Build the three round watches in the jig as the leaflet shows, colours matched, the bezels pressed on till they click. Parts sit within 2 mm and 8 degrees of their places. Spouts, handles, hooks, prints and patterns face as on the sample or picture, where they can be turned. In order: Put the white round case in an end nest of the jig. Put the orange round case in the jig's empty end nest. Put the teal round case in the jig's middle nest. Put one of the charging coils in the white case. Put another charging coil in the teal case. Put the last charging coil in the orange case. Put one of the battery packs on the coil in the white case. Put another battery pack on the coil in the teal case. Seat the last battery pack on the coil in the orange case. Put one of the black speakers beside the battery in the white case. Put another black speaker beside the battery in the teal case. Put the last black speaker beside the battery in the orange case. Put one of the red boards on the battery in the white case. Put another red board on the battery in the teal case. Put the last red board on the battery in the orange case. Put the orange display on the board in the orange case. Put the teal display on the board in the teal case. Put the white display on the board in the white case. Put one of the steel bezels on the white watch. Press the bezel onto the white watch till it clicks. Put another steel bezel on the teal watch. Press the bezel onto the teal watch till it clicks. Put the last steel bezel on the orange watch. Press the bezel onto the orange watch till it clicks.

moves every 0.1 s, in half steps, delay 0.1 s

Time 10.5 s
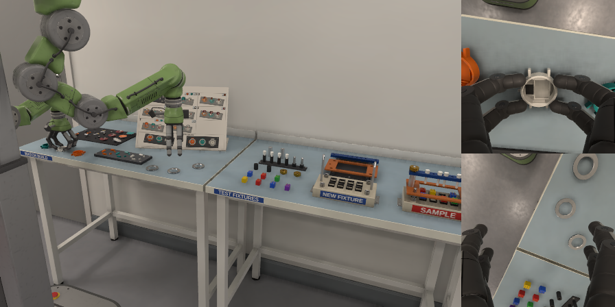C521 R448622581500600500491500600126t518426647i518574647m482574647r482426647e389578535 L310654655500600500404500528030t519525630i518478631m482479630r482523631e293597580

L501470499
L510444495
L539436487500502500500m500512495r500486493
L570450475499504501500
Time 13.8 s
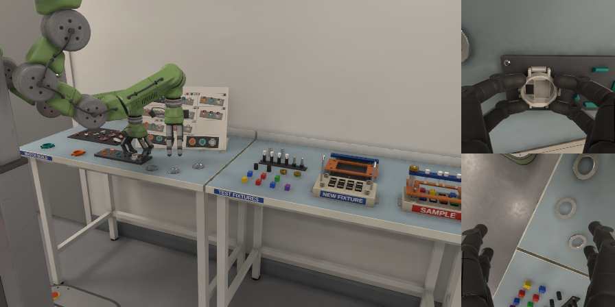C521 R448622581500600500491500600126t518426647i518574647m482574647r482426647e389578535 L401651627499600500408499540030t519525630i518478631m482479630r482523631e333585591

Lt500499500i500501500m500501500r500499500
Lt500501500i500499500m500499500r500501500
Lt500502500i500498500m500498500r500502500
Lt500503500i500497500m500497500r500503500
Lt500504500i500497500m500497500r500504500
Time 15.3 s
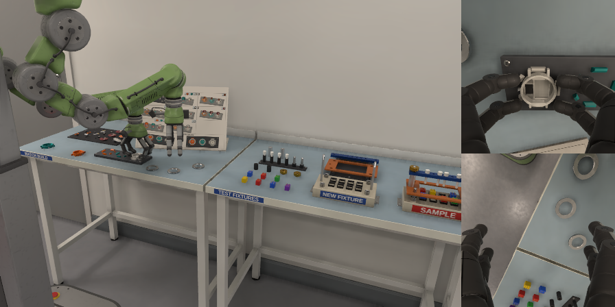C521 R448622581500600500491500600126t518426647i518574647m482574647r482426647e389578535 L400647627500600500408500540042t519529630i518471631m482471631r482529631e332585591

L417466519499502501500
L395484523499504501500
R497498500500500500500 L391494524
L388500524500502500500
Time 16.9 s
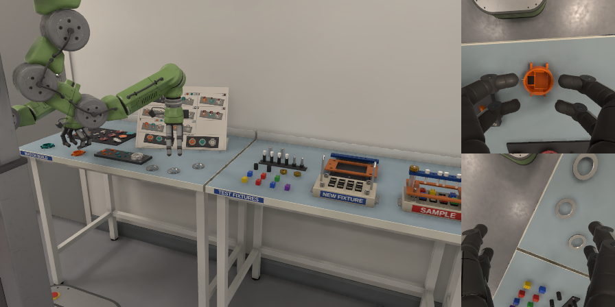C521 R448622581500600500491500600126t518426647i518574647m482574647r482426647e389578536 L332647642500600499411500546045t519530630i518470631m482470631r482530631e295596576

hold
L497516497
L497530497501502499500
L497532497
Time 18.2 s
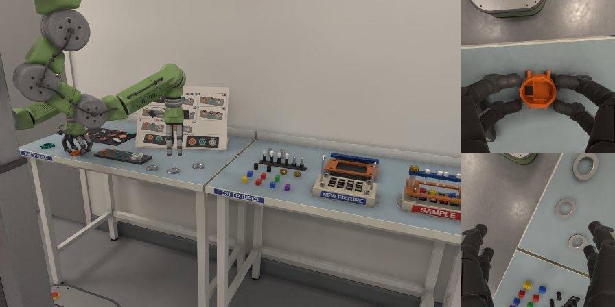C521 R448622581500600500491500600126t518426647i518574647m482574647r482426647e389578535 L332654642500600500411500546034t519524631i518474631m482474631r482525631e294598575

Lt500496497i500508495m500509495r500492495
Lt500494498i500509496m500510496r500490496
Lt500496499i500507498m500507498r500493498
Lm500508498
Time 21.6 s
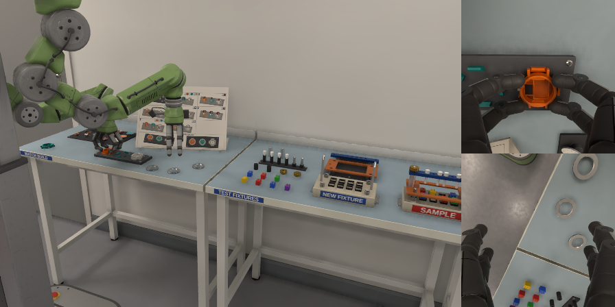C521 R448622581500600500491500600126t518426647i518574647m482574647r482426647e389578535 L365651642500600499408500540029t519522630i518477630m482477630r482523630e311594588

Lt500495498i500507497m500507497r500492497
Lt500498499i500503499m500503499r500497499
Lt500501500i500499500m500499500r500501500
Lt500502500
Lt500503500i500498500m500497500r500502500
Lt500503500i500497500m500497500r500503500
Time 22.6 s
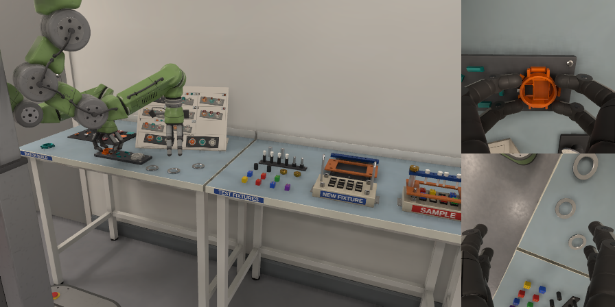C521 R448622581500600500491500600126t518426647i518574647m482574647r482426647e389578535 L365651642500600499408500540039t519527630i518473630m482473630r482527630e311594588

hold
Lr500501500
Lm500499500
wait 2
L494472500t500503500i500498500m500497500r500503500
L486448503
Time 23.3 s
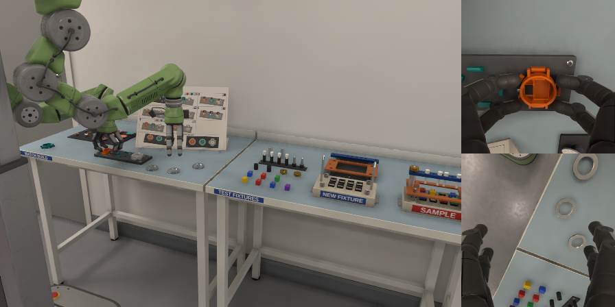C521 R448622581500600500491500600126t518426647i518574647m482574647r482426647e389578535 L365649642500600499408500540040t518528631i518472631m482471630r482528630e311594588

L457448512500508500500i500498500r500502500
L427466520499516501500
L405484526500520500500i500499500
L395494531500522500500
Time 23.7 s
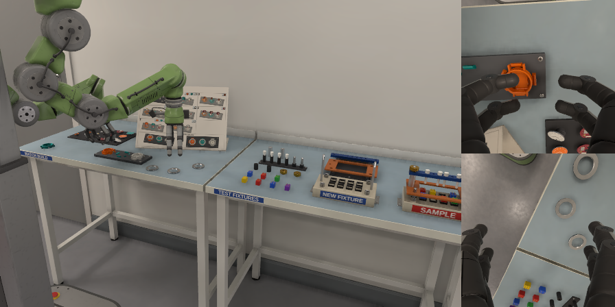C521 R448622581500600500491500600126t518426647i518574647m482574647r482426647e389578535 L352641646500600499412501548044t518531631i518470631m482469630r482530631e305593587

L391500533500524500500
L391500533500524500500
L392500531501522501500
L392500531500522503500
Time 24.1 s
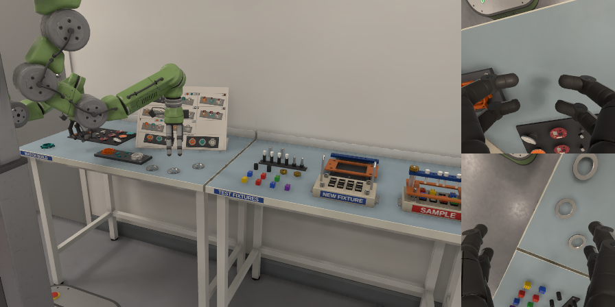C521 R448622581500600500491500600126t518426647i518574647m482574647r482426647e389578535 L330641652501600499422501562045t518531631i518470631m482469630r482530631e297594584

L392500531500524503500
L392500531501524501500
L391500533501522501500
L392500531501522501500
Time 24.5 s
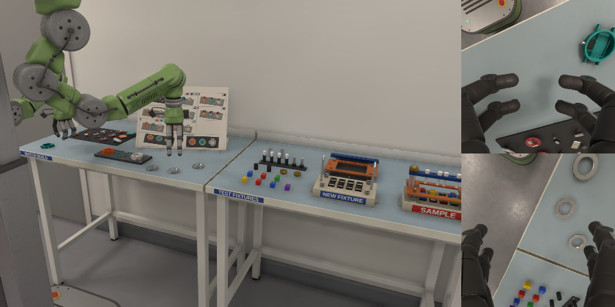C521 R448622581500600500491500600126t518426647i518574647m482574647r482426647e389578535 L310641658501600499432501573045t518531631i518470631m482469630r482530631e294593584

L395504531501522501500
L406508528501522501500
L437524518501514501500
L471536508
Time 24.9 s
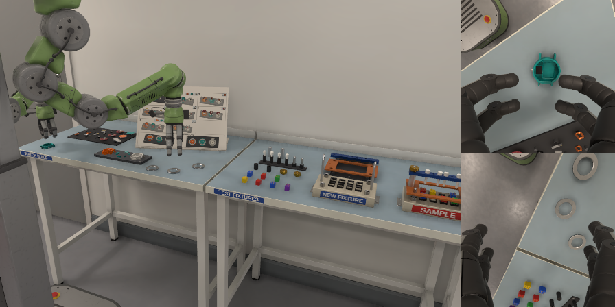C521 R448622581500600500491500600126t518426647i518574647m482574647r482426647e389578535 L289644664501600500445501583045t518531631i518470631m482469630r482530631e290592588

L492528500
L499510499
hold
hold
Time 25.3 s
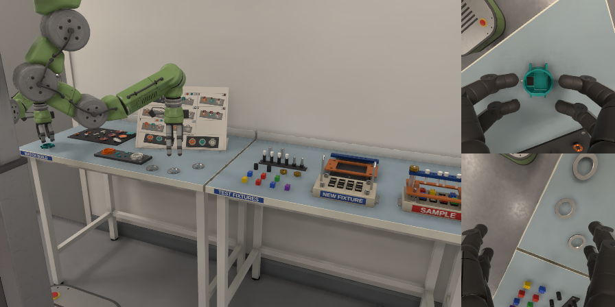C521 R448622581500600500491500600126t518426647i518574647m482574647r482426647e389578535 L288648664500600500445500583045t518531631i518470631m482469630r482530631e289593588

hold
L500514497500498500500
L501528499
L501530499
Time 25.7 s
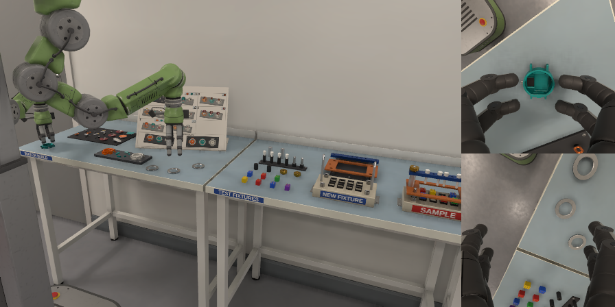C521 R448622581500600500491500600126t518426647i518574647m482574647r482426647e389578535 L288651664500600500444500583045t518531631i518470631m482469630r482530631e289594587

L500522500
L499512499501498501500
hold
hold
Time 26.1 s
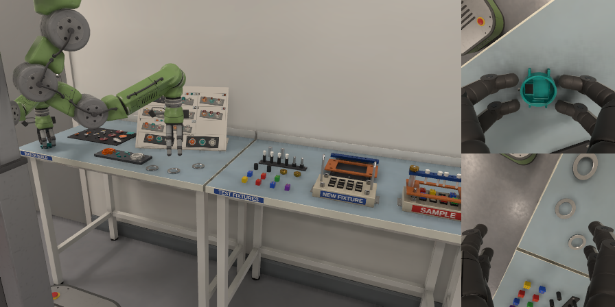C521 R448622581500600500491500600126t518426647i518574647m482574647r482426647e389578535 L288654664500600500443500582045t518531631i518470631m482469630r482530631e290594587

hold
Lt500493500i500506500m500505500r500494500
Lt500488500i500511500m500511500r500489500
Lt500496500i500503500m500503500r500497500
Lt500499499i500503499m500503499r500497499
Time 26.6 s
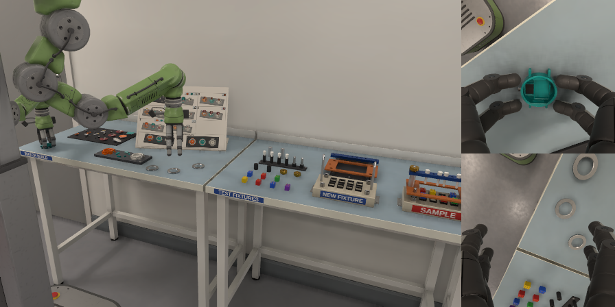C521 R448622581500600500491500600126t518426647i518574647m482574647r482426647e389578535 L288654664500600500443500582030t518522631i518476631m482476631r482524631e290594587

Lt500497497i500506496m500507496r500494496
Lt500493497i500511495m500511495r500489495
Lt500495498i500508497m500509497r500492497
Li500507498m500507498r500493498
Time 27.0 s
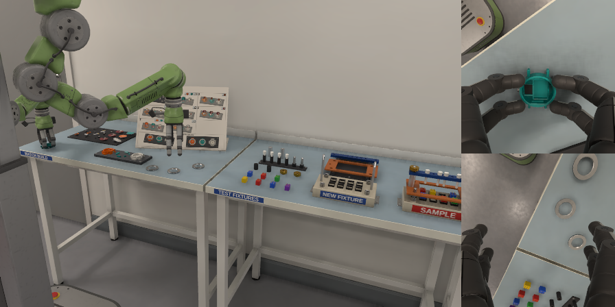C521 R448622581500600500491500600126t518426647i518574647m482574647r482426647e389578535 L288654664500600500443500582030t518523630i518477630m482476629r482523629e290594587

hold
Li500507497
Lt500496498r500493497
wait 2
L500474497
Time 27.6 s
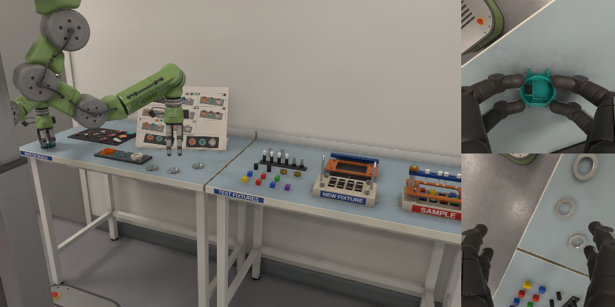C521 R448622581500600500491500600126t518426647i518574647m482574647r482426647e389578535 L288654664500600500443500582029t518523630i518477630m482476630r482523630e290594587

L507448495
L531438487500496500500t500495498i500508497m500508497
L559446478500490500500i500509496m500510496r500491496
L581468471500486500500t500494497i500510495m500511495r500490495
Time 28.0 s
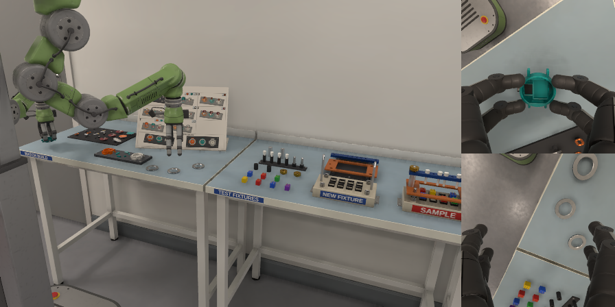C521 R448622581500600500491500600126t518426647i518574647m482574647r482426647e389578535 L292644663500600500441499581029t518523630i518477630m482476630r482523630e290593586

L595488468499482499500t500493497i500511495r500489495
L602498463497482500500
L603500465499482499500
L603500465499482499500
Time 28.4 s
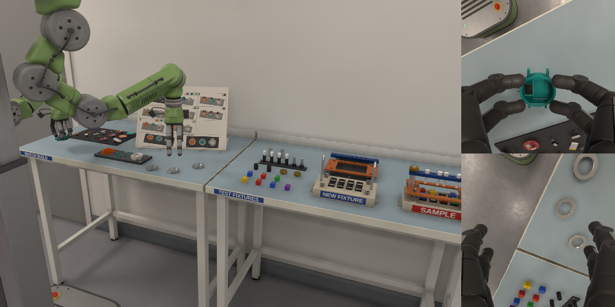C521 R448622581500600500491500600126t518426647i518574647m482574647r482426647e389578535 L312641656499600500432499573029t519523630i518477630m482477630r482523630e293593583

L601500465499482499500
L602498463499482499500
L602498463500482497500
L601500465500482497500
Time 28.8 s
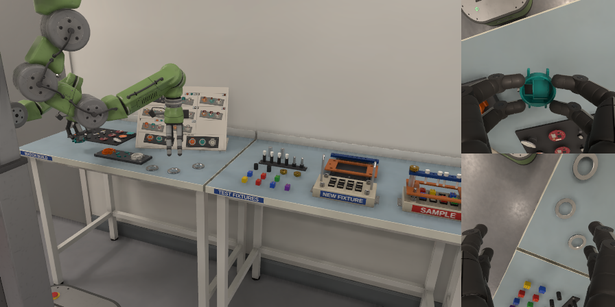C521 R448622581500600500491500600126t518426647i518574647m482574647r482426647e389578535 L334641649499600499423499564029t519522630i518477630m482477630r482523630e298594583

L602498466500482497500
L602498466500482497500
L601498465499482499500
L601498465500482500500
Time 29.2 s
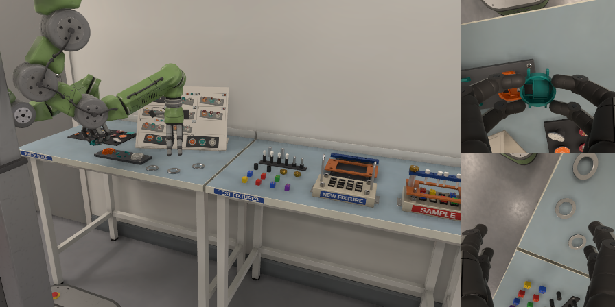C521 R448622581500600500491500600126t518426647i518574647m482574647r482426647e389578535 L356641643499600500415500553029t519522630i518477630m482477630r482523630e305594586

L601500465501484499500
L598504465500484497500
L589508468500484497500
L559522481500488497500
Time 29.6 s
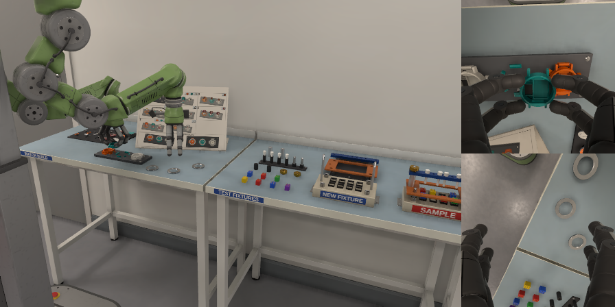C521 R448622581500600500491500600126t518426647i518574647m482574647r482426647e389578535 L377642636499600500409499542029t519522630i518477630m482477630r482523630e316592589

L525534491
L504528498
hold
hold
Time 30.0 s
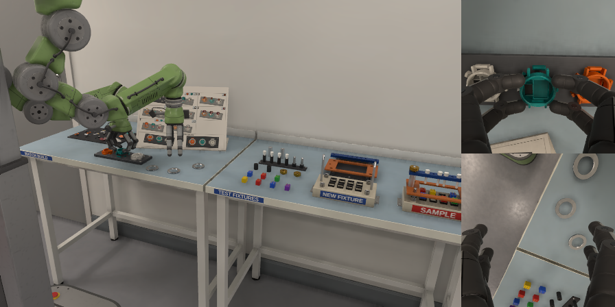C521 R448622581500600500491500600126t518426647i518574647m482574647r482426647e389578535 L383648634500600500408500539029t519522630i518477630m482477630r482523630e320591589

hold
hold
hold
L497506500
L499512501499502501500
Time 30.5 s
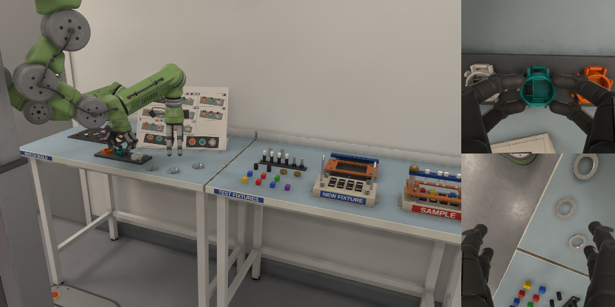C521 R448622581500600500491500600126t518426647i518574647m482574647r482426647e389578535 L383648634500600500408500539029t519522630i518477630m482477630r482523630e320591589

L499514501
L497512500
hold
hold
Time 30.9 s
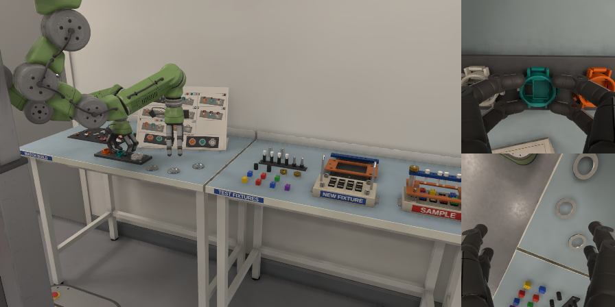C521 R448622581500600500491500600126t518426647i518574647m482574647r482426647e389578535 L383651634499600499408500540029t519522630i518477630m482477630r482523630e321591590

L499500499
hold
Lt500495497i500508497m500509497r500492497
Lt500498499i500503499m500503499r500497499
Lt500501500i500499500m500499500r500501500
Lt500502500
Lt500503500i500497500m500497500r500502500
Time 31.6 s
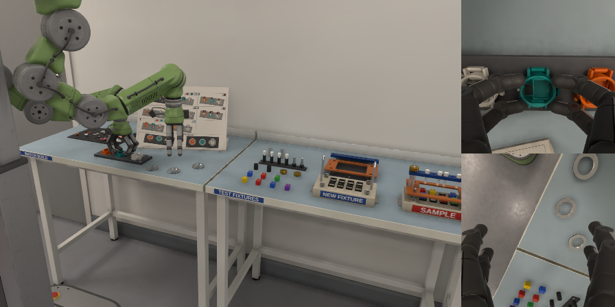C521 R448622581500600500491500600126t518426647i518574647m482574647r482426647e389578535 L383651634499600499408500540030t519523630i518477630m482476630r482523630e321591590

Lt500505500i500496500m500496500r500504500
hold
hold
Lm500499501r500502501
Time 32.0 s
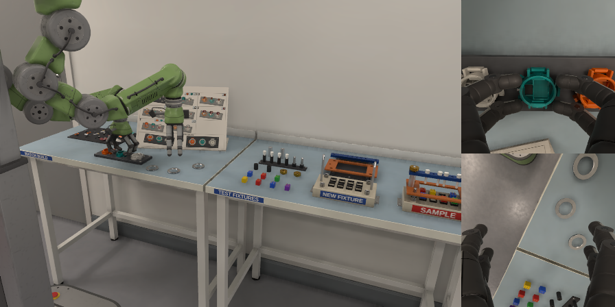C521 R448622581500600500491500600126t518426647i518574647m482574647r482426647e389578535 L383651634499600499408500540039t519528630i518473630m482472631r482528630e321591590

Li500499501
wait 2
L497474500
L497450500
L499442499
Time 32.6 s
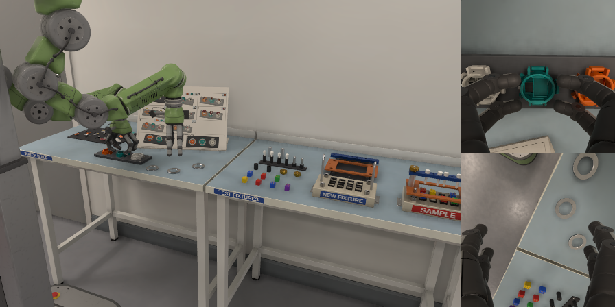C521 R448622581500600500491500600126t518426647i518574647m482574647r482426647e389578535 L383646634500600499408500540040t519528630i518472631m482472631r482528631e321590590

L497452497
L499470499
hold
hold
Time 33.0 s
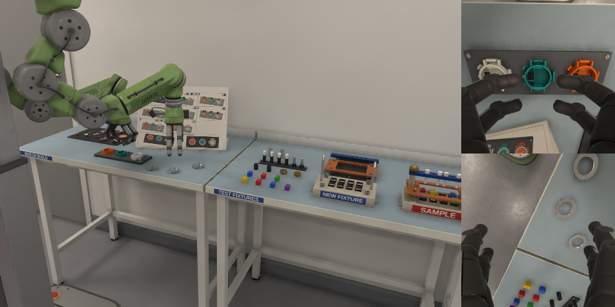C521 R448622581500600500491500600126t518426647i518574647m482574647r482426647e389578535 L383639634500600499408500540040t519528630i518472631m482472631r482528631e321589590

hold
B501500500
B508498500
B520496500
